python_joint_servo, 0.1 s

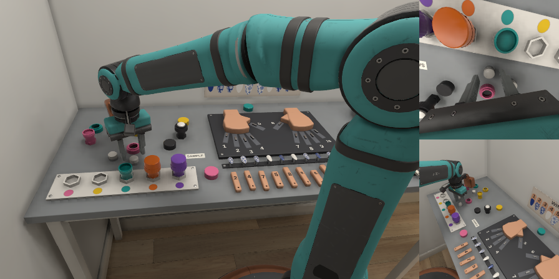R joints -59 -1 114 0 67 22, 351 477 39, 0 0 -100, -60 80 0, 45. Camera -226 234 527, 81 3 -59, 8 -100 5
arm.servo_j([-1.026, -0.020, 1.989, -0.003, 1.172, 0.386])
arm.gripper.move(0.045)

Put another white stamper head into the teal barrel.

arm.servo_j([-1.025, -0.012, 2.008, -0.003, 1.145, 0.385])
